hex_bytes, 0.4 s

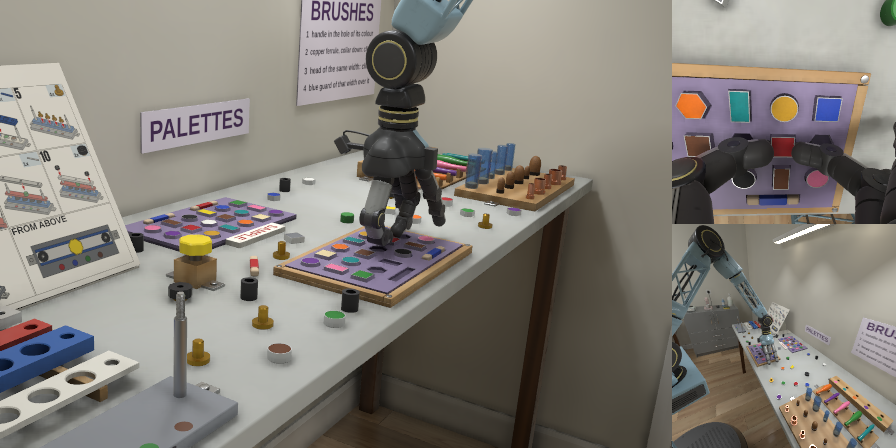R 109 357 1144, 3 100 4, 51 -5 86, 17, tips 0 -22 158, 30 116 164, 0 18 161, -30 115 164. Camera 375, 2 29 96, 100 -6 0

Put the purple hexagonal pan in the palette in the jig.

7D989F7577E57F1872D568007CF7FD8008567C08008428018008567C6
